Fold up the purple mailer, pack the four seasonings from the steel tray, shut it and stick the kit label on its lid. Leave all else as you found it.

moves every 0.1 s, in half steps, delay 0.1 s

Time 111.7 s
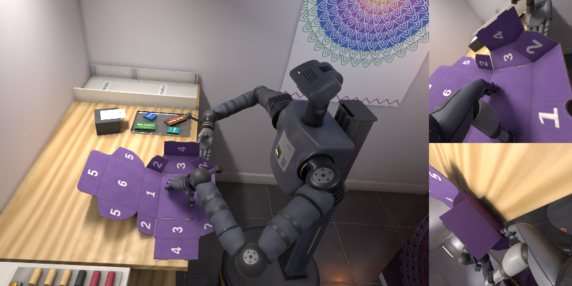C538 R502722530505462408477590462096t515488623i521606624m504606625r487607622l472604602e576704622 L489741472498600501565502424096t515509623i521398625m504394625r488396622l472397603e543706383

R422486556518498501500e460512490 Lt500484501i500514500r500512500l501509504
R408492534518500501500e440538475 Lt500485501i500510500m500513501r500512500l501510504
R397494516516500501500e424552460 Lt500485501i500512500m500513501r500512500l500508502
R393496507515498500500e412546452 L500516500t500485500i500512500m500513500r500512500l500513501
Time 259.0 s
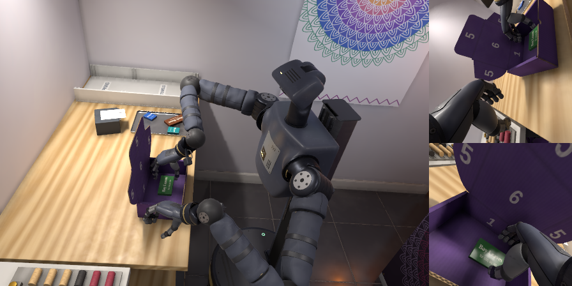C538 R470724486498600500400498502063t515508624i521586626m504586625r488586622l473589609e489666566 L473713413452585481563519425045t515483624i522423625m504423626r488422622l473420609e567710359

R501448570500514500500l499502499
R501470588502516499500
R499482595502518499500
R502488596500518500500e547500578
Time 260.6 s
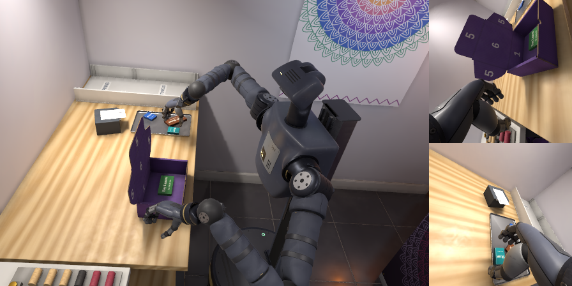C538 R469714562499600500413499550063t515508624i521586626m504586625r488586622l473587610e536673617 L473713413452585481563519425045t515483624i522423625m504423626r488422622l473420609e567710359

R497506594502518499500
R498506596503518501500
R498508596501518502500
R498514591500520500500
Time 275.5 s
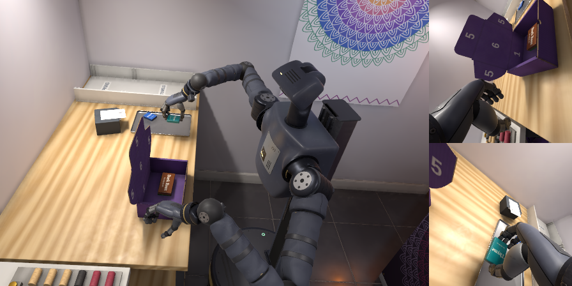C538 R469714562499600501400499507053t515511624i521579625m504580625r487573621l472576609e547675621 L473713413452585481563519425045t515483624i522423625m504423626r488422622l473420609e567710359

R503494406e416490475
R503494406499498498500e414486467 Le504494498
R505494405e411486459
R505494405500498500500e408488448
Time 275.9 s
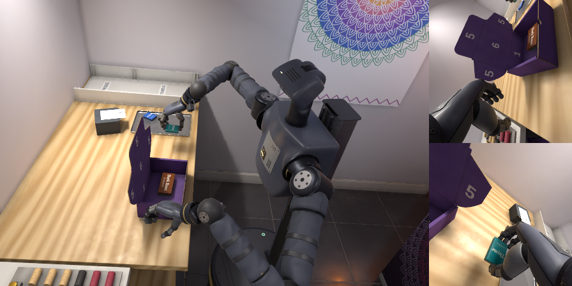C538 R470713544500600500400500506053t515511624i521579625m504580625r487573621l472576609e533673616 L473713413452585481563519425045t515483624i522423625m504423626r488422622l473420609e567709359

R502494404e410486442 Le499504503
R502496404498498501500e415484434
R503496406
R501498405500498500500
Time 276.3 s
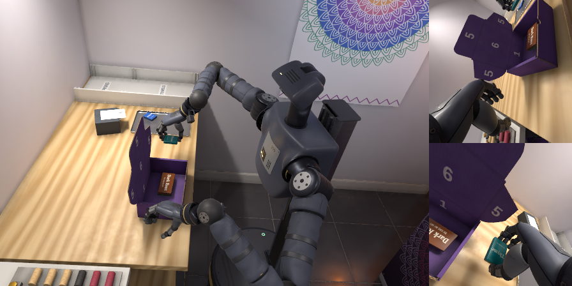C538 R471712523500600500400500505053t515511624i521579625m504580625r487573621l472576609e513670603 L473714413452585481563519425045t515483624i522423625m504423626r488422622l473420609e567710359

R498502404t500514498
R496506405
R497506407499498503500
R497508407
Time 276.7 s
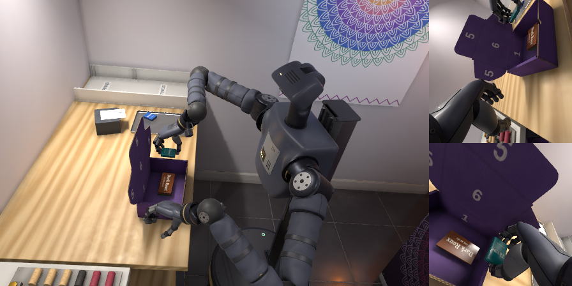C538 R470713502500600500400500504053t515511624i521579625m504580625r487573621l472576609e497669584 L473713413452585481563519425045t515483624i522423625m504423626r488422622l473420609e566711359

R495508408e459494406
R494506406e466494406
R496506405500498500500e473498407
R497508407e480500408
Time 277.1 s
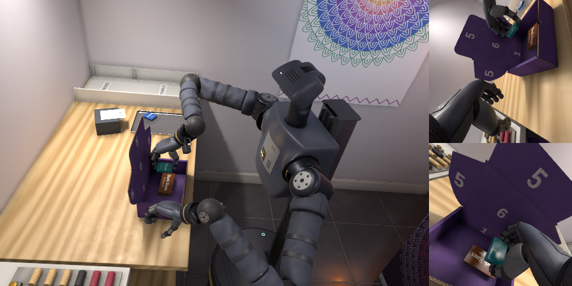C538 R469714481499600500400499503053t515511624i521579625m504580625r487573621l472576609e488668564 L473713413452585481563519425045t515483624i522423625m504423626r488422622l473420609e567710359

R497506411499498503500
R497506416
R498504437
R500502471
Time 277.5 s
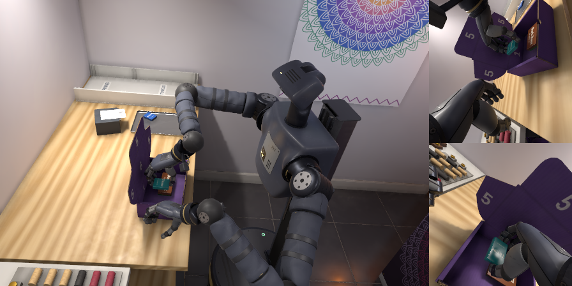C538 R468716462498600500400498502053t515511624i521579625m504580625r487573621l472576609e484669544 L473713413452585481563519425045t515483624i522423625m504423626r488422622l473420609e567710359

hold
hold
hold
hold
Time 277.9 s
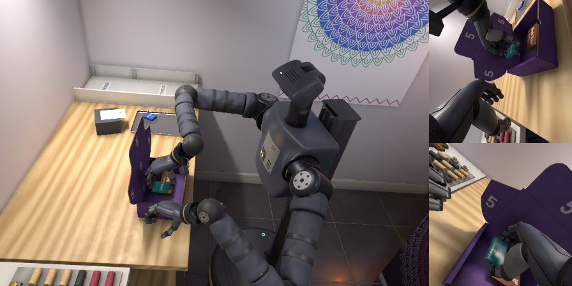C538 R468716460498600500400498502053t515511624i521579625m504580625r487573621l472576609e484669540 L473713413452585481563519425045t515483624i522423625m504423626r488422622l473420609e567710359

R500530500
R501562502500498500500
R501580502e498538496
R500580500e500536496
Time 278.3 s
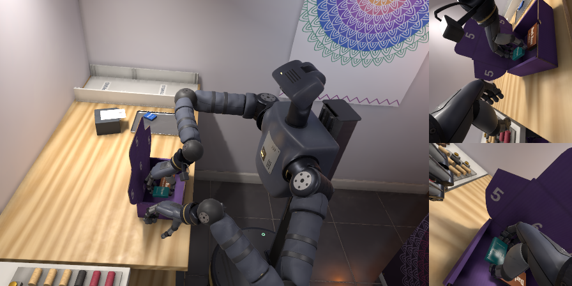C538 R468727460498600500400498501053t515511624i521579625m504580625r487573621l472576609e484675540 L473713413452585481563519425045t515483624i522423625m504423626r488422622l473420609e567710359

R502570499e501536497
R502552499e501528497
R500534500
R501520502
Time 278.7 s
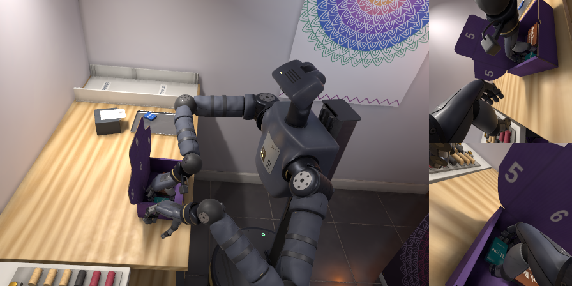C538 R468739460498600500400498501053t515511624i521579625m504580625r487573621l472576609e484680540 L473714413452585481563519425045t515483624i522423625m504423626r488422622l473420609e567710359

R500508500
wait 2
Rt500507500i500496500m500497500
Rt501500500i500499500m500499500
Rt500498500i500501500m500501500r500502500l500502500
Rt500497500i500503500m500503500r500503500l500503500
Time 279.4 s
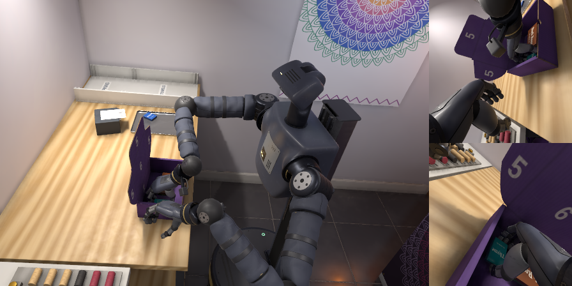C538 R468740460498600500400498501055t515510624i521580625m504580626r487573621l472576609e484681540 L473713413452585481563519425045t515483624i522423625m504423626r488422622l473420609e567710359

Rt500497500i500504500m500504500r500505500l500505500
Rt500496500i500505500m500505500r500509500l500509500
Rt500496500r500511500l501507500
hold
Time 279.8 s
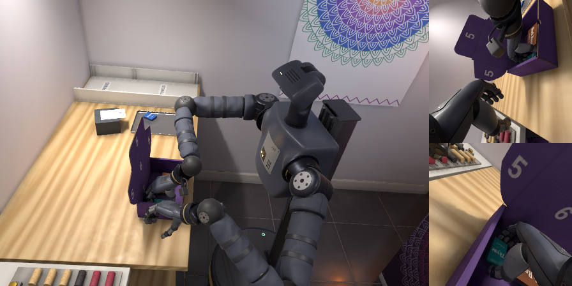C538 R468740460498600500400498501064t515507624i521586625m504586626r487583621l472585609e484682540 L473713413452585481563519425045t515483624i522423625m504423626r488422622l473420609e567710359

hold
Rl500501500
R501478502
R500438500t501499501l500501500
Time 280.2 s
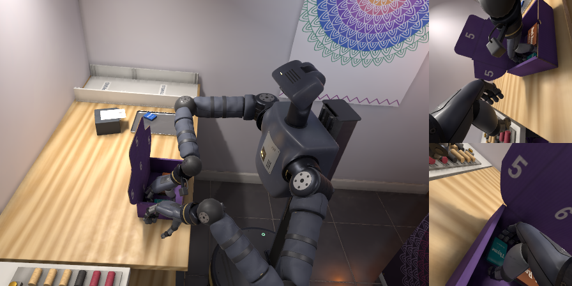C538 R469740460498600500400498501066t515506624i521586625m504587626r487587621l473587609e484682540 L473713413452585481563519425045t515483624i522423625m504423626r488422622l473420609e567710359

R500410504t500501501l500502500e499450507 Le500500500
R501402511t500502500e501444511
R501416530502494499500e502454534
R503442560502488499500e507466567
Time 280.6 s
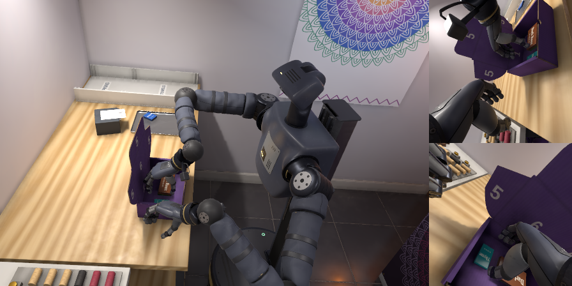C538 R469720463498600500400498499065t515507624i521586625m504587626r487587621l473589609e484670544 L473713413452585481563519425045t515483624i522423625m504423626r488422622l473420609e567710359

R504466586503484501500
R505482597503484501500
R505490597503482501500
R505492597503482501500
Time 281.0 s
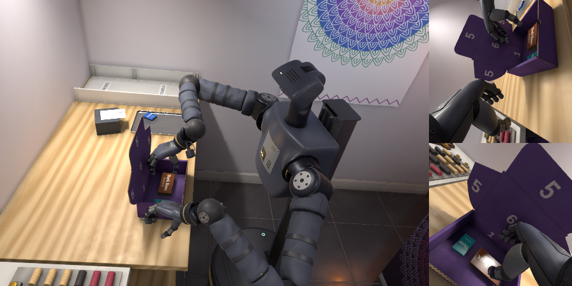C538 R469715480497600502401497489064t515507624i521586625m504587626r487587621l473589609e487668560 L473713413452585481563519425045t515483624i522423625m504423626r488422622l473420609e567710359

R505492597503482501500e550498609
R507494596503482501500e560498607
R505492597503482501500
R503492598504482500500
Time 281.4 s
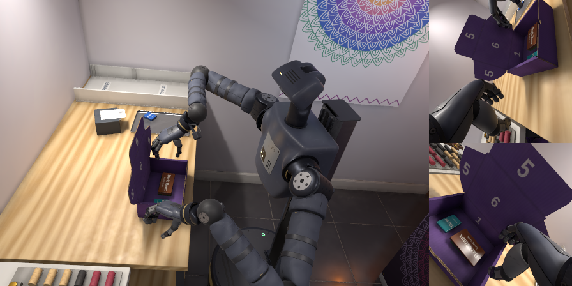C538 R470713502495600503403496475064t515507624i521586625m504587626r487587621l473589609e497668585 L473713413452585481563519425045t515483624i522423625m504423626r488422622l473420609e567710359

R498496597504482500500
R489498595503482501500
R477500594503482501500
R470502593503482501500
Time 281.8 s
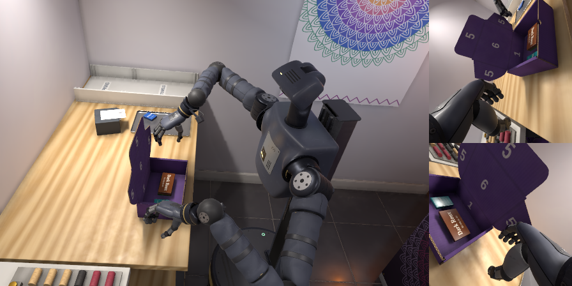C538 R468712526494600505408496460064t515507624i521586625m504587626r487587621l473589609e521672609 L473713413452585481563519425045t515483624i522423625m504423626r488422622l473420609e567710359

R465504591503482503500
R462506590503482503500
R462506590503482501500
R464506589503482501500
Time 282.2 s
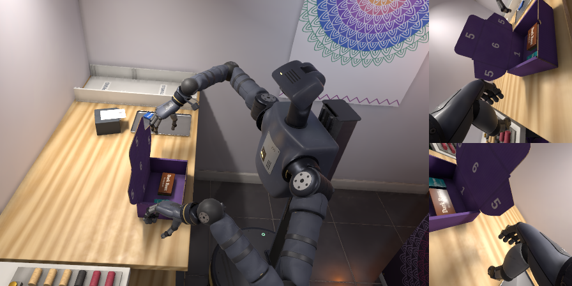C538 R460713546492600505415496448064t515507624i521586625m504587626r487587621l473589609e536675617 L473713413452585481563519425045t515483624i522423625m504423626r488422622l473420609e567710359

R464506589503482503500
R463504592505482502500
R463504592505482502500
R464506589503482503500
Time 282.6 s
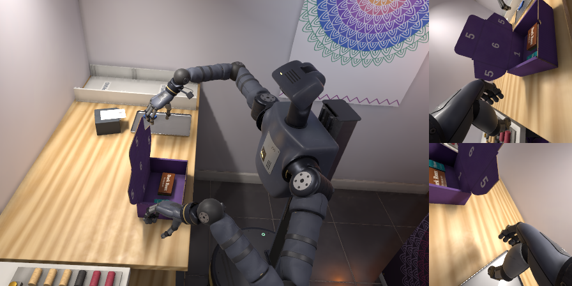C538 R452714566490599507423496437064t515507624i521586625m504587626r487587621l473589609e542675619 L473713413452585481563519425045t515483624i522423625m504423626r488422622l473420609e567710359

R464506589503482503500
R462504590503482501500
R462504590503482501500
R464506589503482503500e476496491
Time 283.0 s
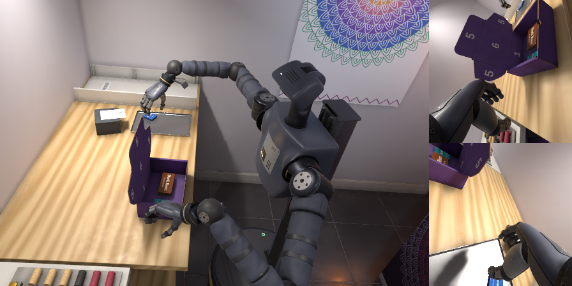C538 R444715583488599506431496428064t515507624i521586625m504587626r487587621l473589609e541675619 L473713413452585481563519425045t515483624i522423625m504423626r488422622l473420609e567710359

R464510589505480502500e468492488 Le502496499
R465518587505480502500
R472536568503480503500
R486564537505482502500
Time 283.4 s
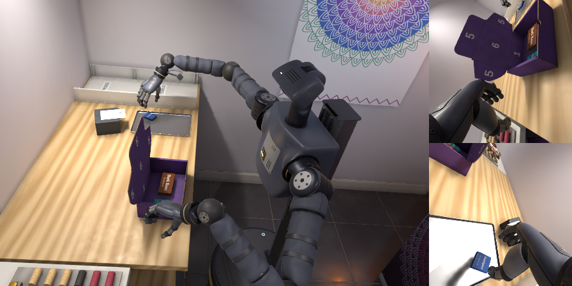C538 R436720603486599507444497418064t515507624i521586625m504587626r487587621l473589609e532675616 L473713413452585481563519425045t515483624i522423625m504423626r488422622l473420609e567710359

R496560515505486502500
R500528504
R500504500
hold
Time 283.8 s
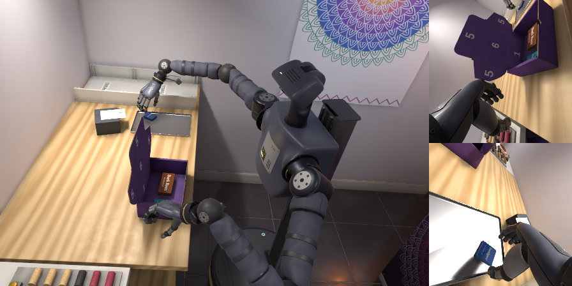C538 R435728605484598508449499414064t515507624i521586625m504587626r487587621l473589609e530677615 L473713413452585481563519425045t515483624i522423625m504423626r488422622l473420609e567710359

hold
R507526501500494500500t500502500i500499500m500499500r500495500l500496500
R514550502500488500500t500507500i500497500m500498500
R512550501500490500500t500502500i500499500m500499500
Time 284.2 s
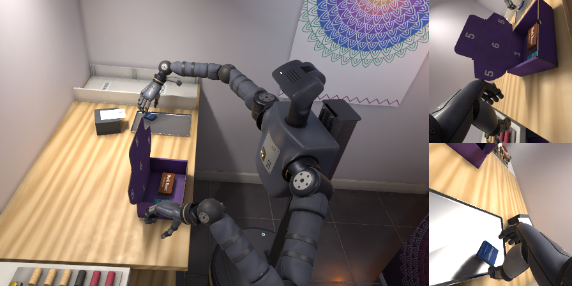C538 R436732605484598507452499413063t515508624i521586625m504586626r487585621l473586610e530677615 L473713413452585481563519425045t515483624i522423625m504423626r488422622l473420609e567710359

R504540500t500506500i500496500m500498500
R502528499t500501500i500498500m500497500
R502520499t500504500i500498500m500498500
R500510500t500499500m500498500
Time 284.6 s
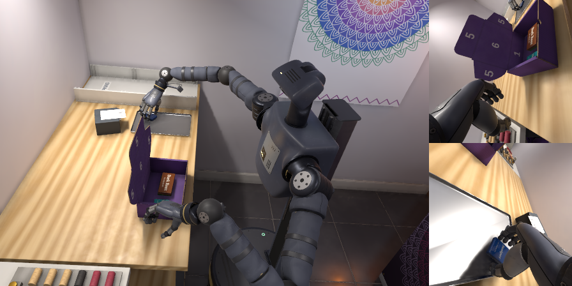C538 R437740605484598507454499411055t515513624i521582625m504583626r487582621l473585609e530679615 L473713413452585481563519425045t515483624i522423625m504423626r488422622l473420609e567710359

hold
Rt500498500
Rt500498500
Rt500503500i500496500m500495500r500496500l500496500
Rt500505500i500495500r500495500l500495500
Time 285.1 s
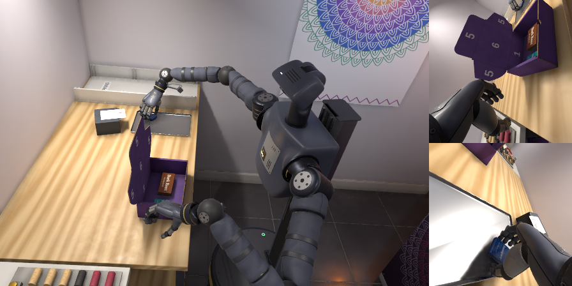C538 R437740605484598507454498411055t515512624i521582625m504582626r487582621l473585609e530680614 L473713413452585481563519425045t515483624i522423625m504423626r488422622l473420609e567710359

Rm500494500r500495500l500496500
Rt500504500i500495500m500494500r500495500l500496500
Rt500504500i500495500m500494500r500495500l500495500
Rt500504500i500495500m500494500r500495500
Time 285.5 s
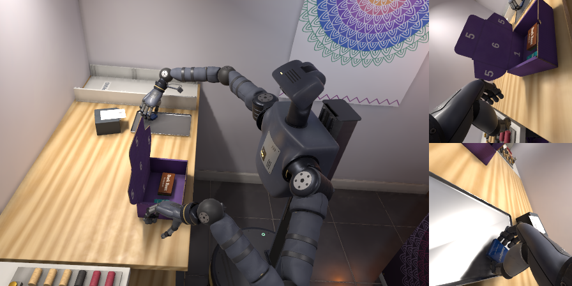C538 R437740605484598507454498411045t515516624i521578625m504574626r487575621l473578609e530680614 L473713413452585481563519425045t515483624i522423625m504423626r488422622l473420609e567710359

Rt500499500i500495500m500500499r500495500l500496500
Ri500495500r500495500l500495500
Ri500495500r500495500
Ri500494500r500495500l500495500
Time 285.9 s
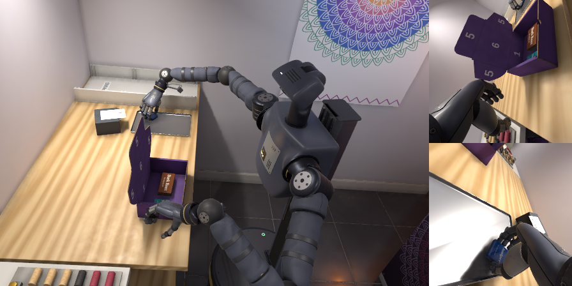C538 R437740605483598506454498411044t515514625i521573626m504574625r487569622l473571609e530680614 L473713413452585481563519425045t515483624i522423625m504423626r488422622l473420609e567710359

Rt500503500i500499500r501500500l500499500
Rt500508499i500498499m500499500r501500500
Rt501514499i500495499m500498500
Rt501515498i500493499m500497500r500498499
R501498502i500492498r500497499
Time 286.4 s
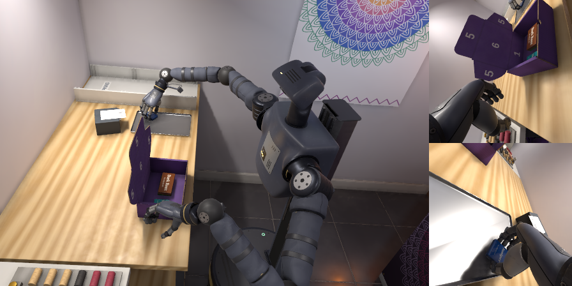C538 R437740605483598506454498411041t515517624i521573626m504573625r488569622l473570609e530680614 L473713413452585481563519425045t515483624i522423625m504423626r488422622l473420609e567710359

R501476502t500514498i500490498m500496499l500498500
R501444502500502500500
R502418499500506500500t500509499i500492499m500497499r500499500
R502404495500512500500
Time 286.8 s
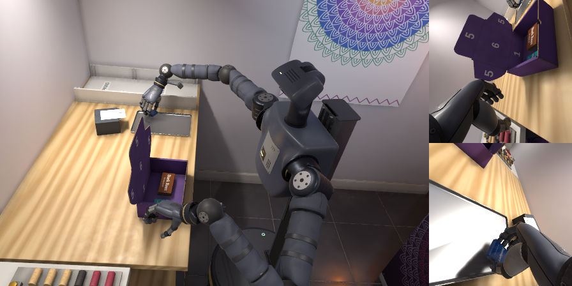C538 R437730605484598507452498412041t515517625i521573625m504573625r488567621l473569609e531677615 L473713413452585481563519425045t515483624i522423625m504423626r488422622l473420609e567710359

R509414472500518500500
R519436445500522500500t500510498
R528462421500522500500t501511498
R535484409499520498500t501513498m500497499
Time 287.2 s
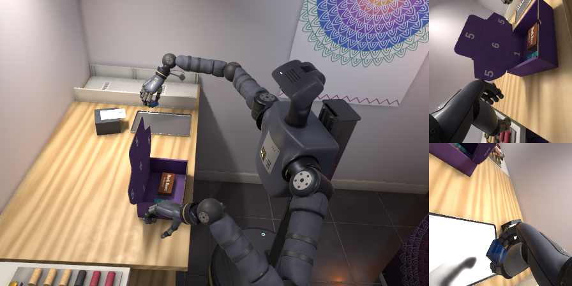C538 R440716597485598509441499419041t515517624i521573626m504573625r488567621l473568609e536675618 L473713413452585481563519425045t515483624i522423625m504423626r488422622l473420609e567710359

R537494404497520499500t501514498i499491498m500496499
R537496404498520501500
R537496404500520500500t501514498
R537496404499518498500
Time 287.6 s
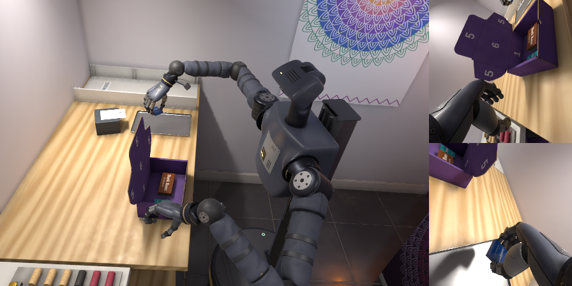C538 R449714574486598512428499430040t515517624i521573625m504572625r488567621l473568609e543675620 L473713413452585481563519425045t515483624i522423625m504423626r488422622l473420609e567710359

R537496404497518499500
R537496404498520501500
R535496405500520500500e464492488 Le500502500
R535496405499520498500
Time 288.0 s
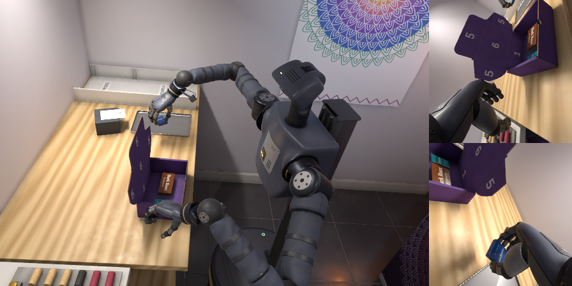C538 R457713556488598513420498440040t515517624i521573625m504572625r488567621l473568609e540675619 L473713413452585481563519425045t515483624i522423625m504423626r488422622l473420609e567710359

R535492405499520498500
R537496404499520498500
R535496405500520500500
R535496405500520500500
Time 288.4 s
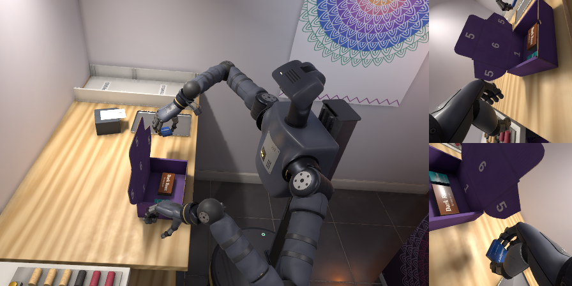C538 R465712535490598515412499452040t515517624i521573625m504572625r488567621l473568609e528673613 L473713413452585481563519425045t515483624i522423625m504423626r488422622l473420609e567710359

R528498403500520500500e407482431
R520502400500522500500e402476411
R511504398500522500500e404480397
R502506398499520498500e414486385
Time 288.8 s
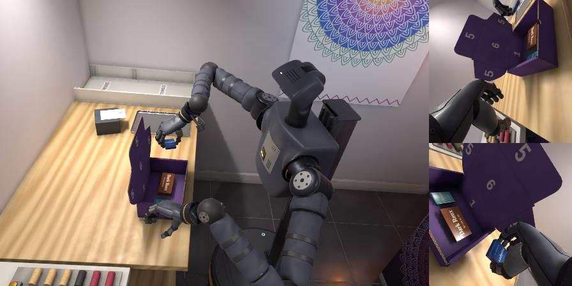C538 R471712510493598517405498468040t515517624i521572625m504572625r488567621l473568609e502668592 L473714413452585481563519425045t515483624i522423625m504423626r488422622l473420609e567710359

R497506398497518499500
R495508399498520501500
R495508399500520500500t501510499i500493499m501497499
R495508397500518500500e463494376
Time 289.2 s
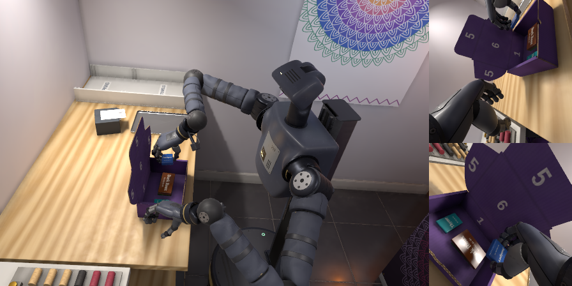C538 R470714488496598517401499483041t515517624i521573625m504572625r488567621l473568609e488667565 L473713413452585481563519425045t515483624i522423625m504423626r488422622l473420609e567710359

R495506397501518502500r500501500
R496506401501520502500e486486379
R497508407500518500500e498478389
R496504418498516501500e504486403
